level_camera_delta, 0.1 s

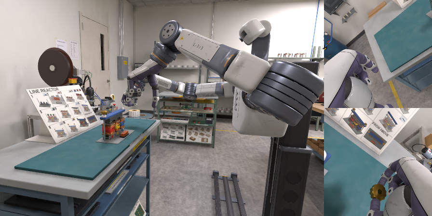R -206 224 1287, 1 100 0, -97 1 23, 14, tips 17 26 107, 18 65 108, 6 45 63, -10 42 57, -22 42 51. L -63 99 634, 0 100 0, 98 0 -21, 45, tips 15 -6 124, 15 -88 126, 7 -44 74, -10 -40 66, -21 -39 60. Base. Camera 1223, 0 18 98, 100 -2 0

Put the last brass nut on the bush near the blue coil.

R487472451500500500486t500502499i501494498m500499501r500501500l501499501 L500500500t500500500i500499500m500500500r500500500l500500500 B500500500
